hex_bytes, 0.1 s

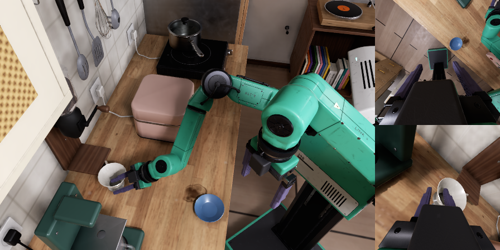R -247 886 481, -80 59 0, -29 -40 87, 30. L 156 547 296, 0 100 0, -55 0 84, 80. Camera 949, 0 76 65, 100 0 0

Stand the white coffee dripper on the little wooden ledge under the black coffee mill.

8028038268008008009FF800800800800800800000
